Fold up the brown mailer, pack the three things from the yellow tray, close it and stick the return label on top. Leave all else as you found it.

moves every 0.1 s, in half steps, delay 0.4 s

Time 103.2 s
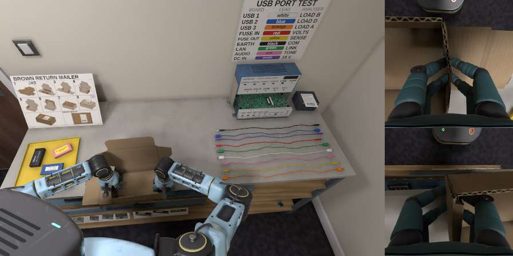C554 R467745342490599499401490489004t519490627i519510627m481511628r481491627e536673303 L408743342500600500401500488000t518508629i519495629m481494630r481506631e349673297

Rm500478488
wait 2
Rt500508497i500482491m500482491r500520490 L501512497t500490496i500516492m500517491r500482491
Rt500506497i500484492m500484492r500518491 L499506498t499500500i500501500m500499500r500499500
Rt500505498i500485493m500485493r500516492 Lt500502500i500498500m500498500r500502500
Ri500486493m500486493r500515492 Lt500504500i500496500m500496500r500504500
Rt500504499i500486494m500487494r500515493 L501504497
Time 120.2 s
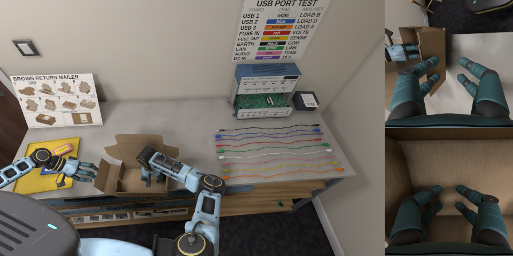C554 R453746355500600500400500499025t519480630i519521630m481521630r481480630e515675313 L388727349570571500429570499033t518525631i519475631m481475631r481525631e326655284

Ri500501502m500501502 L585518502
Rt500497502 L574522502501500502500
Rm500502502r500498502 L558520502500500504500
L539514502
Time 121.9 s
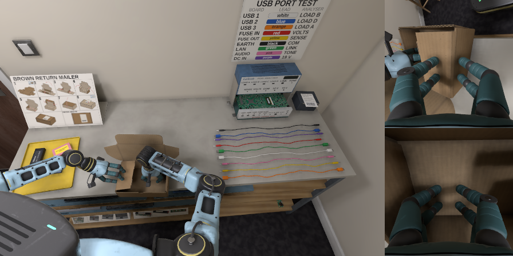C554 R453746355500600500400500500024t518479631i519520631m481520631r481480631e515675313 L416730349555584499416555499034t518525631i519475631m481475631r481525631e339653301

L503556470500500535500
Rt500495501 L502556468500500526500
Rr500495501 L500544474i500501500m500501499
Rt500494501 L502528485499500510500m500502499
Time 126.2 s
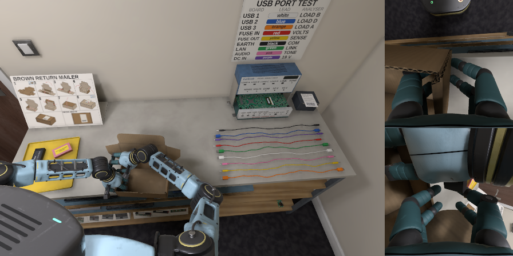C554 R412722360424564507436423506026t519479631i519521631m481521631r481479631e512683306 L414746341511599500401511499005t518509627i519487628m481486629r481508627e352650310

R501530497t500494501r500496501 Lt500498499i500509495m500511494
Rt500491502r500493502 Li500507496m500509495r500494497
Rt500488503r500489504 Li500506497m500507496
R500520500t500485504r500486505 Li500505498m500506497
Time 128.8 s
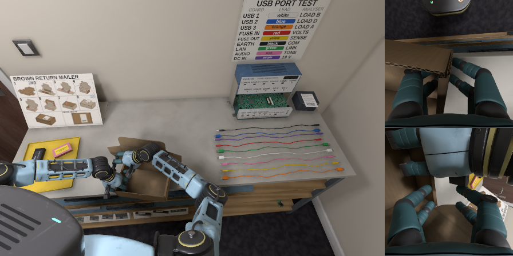C554 R419720360429570509431428509045t518459633i519521631m481521631r481460633e518682306 L415746341511599500401511500005t518511629i519489628m481486629r481507628e352650310

R673432506496482444500t500504499 L459500548500488500500
R667424512496478448500 L452500555500486500500e497500499
R657426514498478454500 L452500555500486500500
R642430514498478459500r500501500e539438499 L454500552500486500500
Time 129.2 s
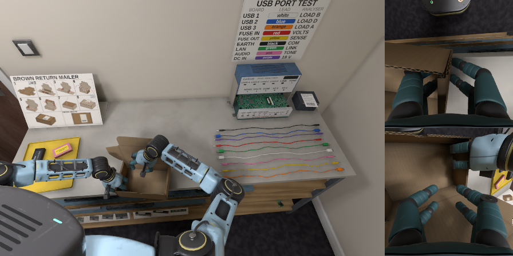C554 R444715356456590506411456510029t519475632i519521631m481521631r481473632e530672308 L414745341511599500401511499005t518511629i519489628m481487629r481508629e352650310

R617442510498482466500 L466500537
R591454507499486472500
R559470504498492482500
hold
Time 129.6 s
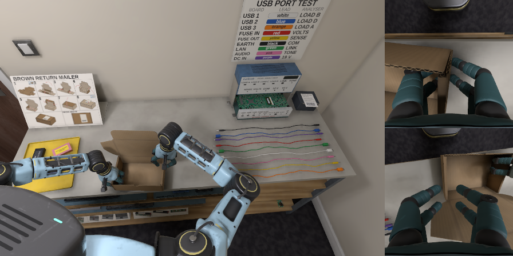C554 R471705357483598502402483500026t519479631i519521631m481521631r481478631e539662308 L408746350511599500401511493005t518511629i519489628m481487629r481508629e351650309

hold
hold
hold
hold
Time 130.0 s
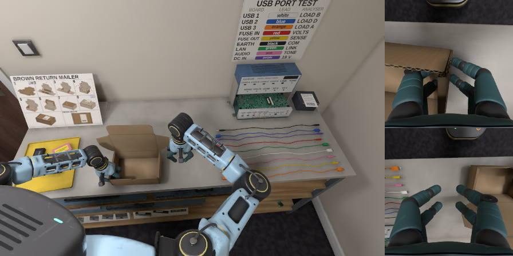C554 R488697359498600500400498492026t519479631i519521631m481521631r481479631e544655307 L404746355511599501401511489005t518511629i519489628m481487629r481508629e350651309

L499498498 B505506500
B515516500
R496500500 B527527499
B536536499
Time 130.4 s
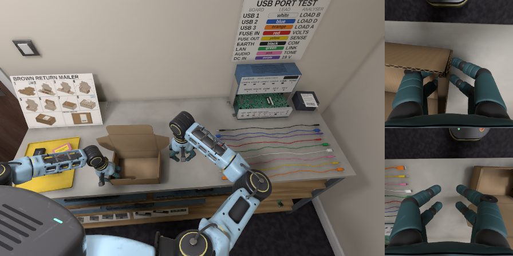C554 R490696359500600500400500491026t519479631i519521631m481521631r481479631e544654307 L404746355511599501401511489005t518511629i519489628m481487629r481508629e350650309

B540541499
B540541500
B534535500
Lt501493497 B525525499
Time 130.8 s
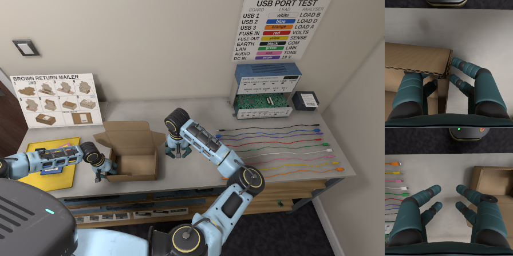C554 R480696367499600500400499492026t519479631i519521631m481521631r481479631e534654316 L394745363510599501401510489005t518511629i519489628m481487629r481508629e340651318

B513513499
hold
hold
hold
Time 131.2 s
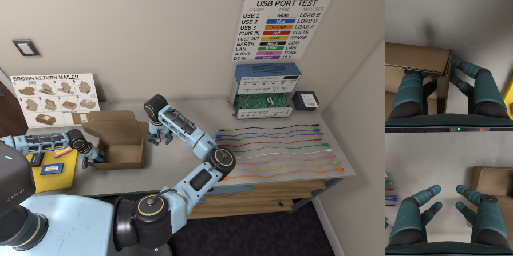C554 R463696381500600499400500492026t519479631i519521631m481521631r481479631e519654328 L377746377511599501401511489005t518511629i519489628m481487629r481508629e325650330

hold
hold
hold
hold
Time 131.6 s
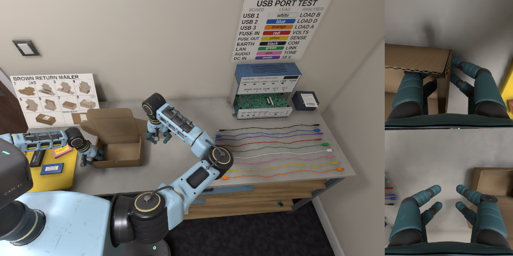C554 R464696380500600500400500492026t519479631i519521631m481521631r481479631e518654329 L378745377510599501401510489005t519510629i519489628m481488629r481508629e324650331

hold
hold
hold
hold
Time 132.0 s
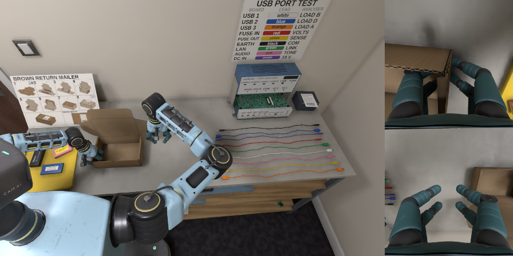C554 R463696381500600500400500492026t519479631i519521631m481521631r481479631e518654329 L377746377511599501401511489005t519510629i519489628m481487629r481508629e324650332

Lt500494498i500508497m500510496r500493497
Lt500497499i500504499m500505498r500497499
Lt500501500i500499500m500499500r500501500
Lt500503500i500498500m500497500r500503500
Lt500504500i500496500m500496500r500504500
Lt500515501i500485501m500485501r500518501
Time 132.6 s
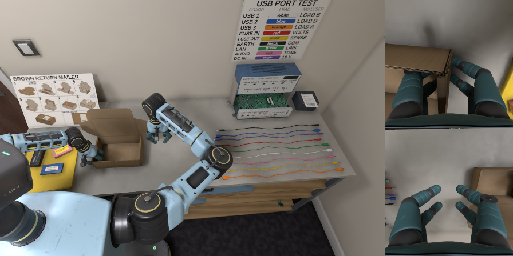C554 R463696381500600500400500492026t519479631i519521631m481521631r481479631e518654329 L377746377511599501401511489006t519511629i519489629m481487629r481509629e324650332

Lt500525502i500471502m500475502r500528502
Lt500523502i500477502m500479502
Lm500486501r500517501
Lt500506500i500494500
Lm500497500
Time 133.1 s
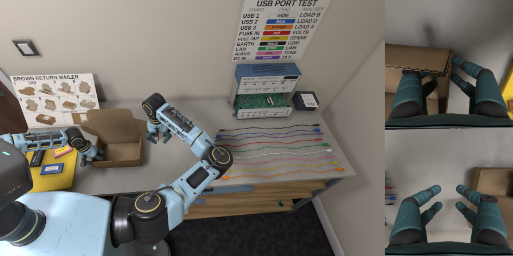C554 R463696381500600500400500492026t519479631i519521631m481521631r481479631e518654329 L377746377511599501401511489016t519516629i519484629m481482629r481514629e324650332

hold
hold
hold
hold
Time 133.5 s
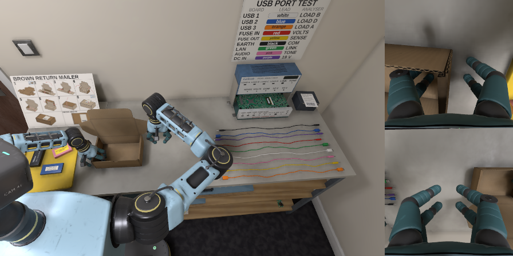C554 R463696381500600500400500492026t519479631i519521631m481521631r481479631e518654329 L377746377511599501401511489061t519539631i519462631m481462631r481538631e324650332

hold
L499498498
L499482498
L499458498
L499422498
L498394497
L476376503499502503500e464436487
L444374508500502507500e457432480
L400386517498504513500e449438470
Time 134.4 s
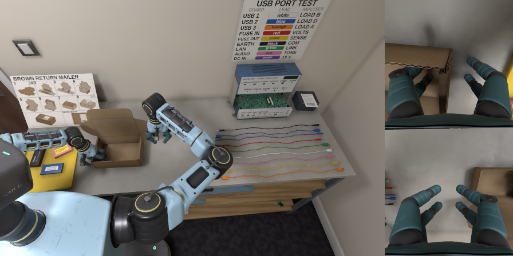C554 R463696381500600500400500492026t519479631i519521631m481521631r481479631e518654329 L377742377511599501401511489063t519540631i519460631m481460631r481540631e322648331

L363404521498502515500e445452461
L352428511495476515500e443464453
L360454494496440512500e446472451
L383476473495404508500
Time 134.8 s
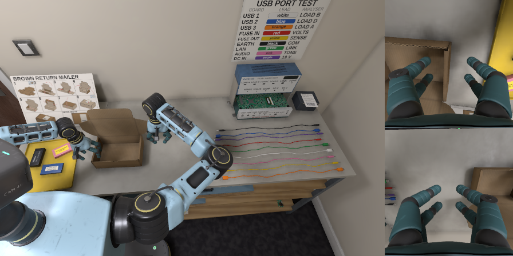C554 R463696381500600500400500492026t519479631i519521631m481521631r481479631e518654329 L374726378509600501401510489063t519540631i519460631m481460631r481540631e317640329

L402490459498384504500
L416498451498374501500
L422500449498370501500
L425502450498370501500e459502441
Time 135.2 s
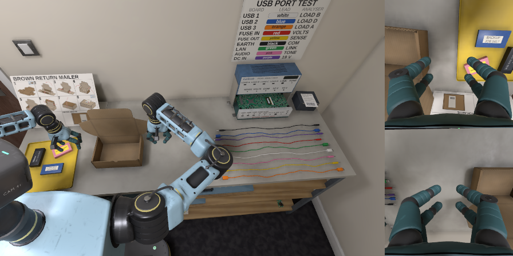C554 R463696381500600500400500492026t519479631i519521631m481521631r481479631e518654329 L353713381502600501402503480063t519540631i519460631m481460631r481540631e308633322

L427502451498370501500e465500444
L434502454498382501500e469500446
L444502459500400500500e476504454
L461502470500430500500e484500466
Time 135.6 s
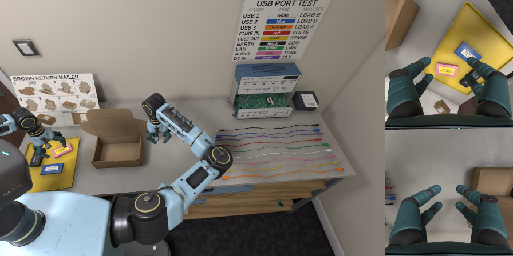C554 R463696381500600500400500492026t519479631i519521631m481521631r481479631e518654329 L338712374501600501435501424063t519540631i519460631m481460631r481540631e299632312

L478500483500460500500e492500484
Le499502498
hold
hold
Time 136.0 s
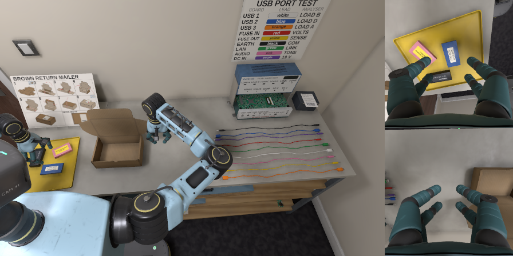C554 R463696381500600500400500492026t519479631i519521631m481521631r481479631e518654329 L326713366500600500501500400063t519540631i519460631m481460631r481540631e292633301

hold
R501500497 L501500497
R501512497e498516501 L501512497e502512503
R501530497e498532501 L501530497e503530505
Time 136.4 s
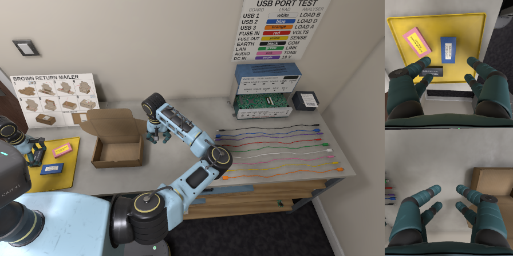C554 R463696381500600500400500492026t519479631i519521631m481521631r481479631e518654329 L324713365500600500513500401063t519540631i519460631m481460631r481540631e292633300

R501550497e498548501 L502548499e503546505
R502562499e498556501 L502560499e504556507
R502562499e498560501 L502562499e503558505
R502556499e498560501 L501556497e502558503
R501540497e498552504 L501540497e500550500
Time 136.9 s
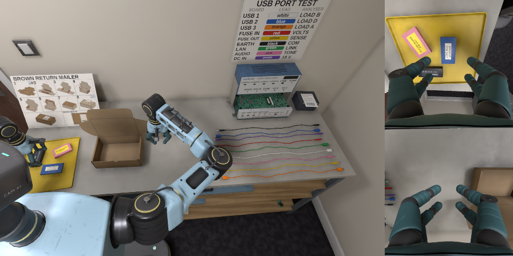C554 R463698381500600500400500492026t519479631i519521631m481521631r481479631e518656329 L324714365500600500513500401063t519540631i519460631m481460631r481540631e292634300

hold
hold
hold
hold
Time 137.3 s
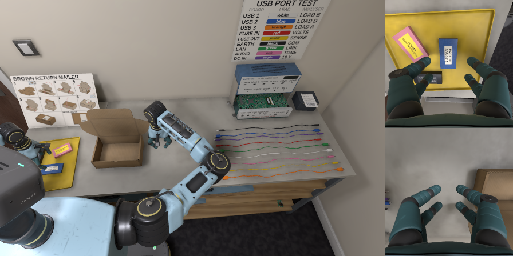C554 R463708381500600500400500492026t519479631i519521631m481521631r481479631e518665329 L324724365500600500513500401063t519540631i519460631m481460631r481540631e292643300

L499530498
L497558499
L497582499
L499586498
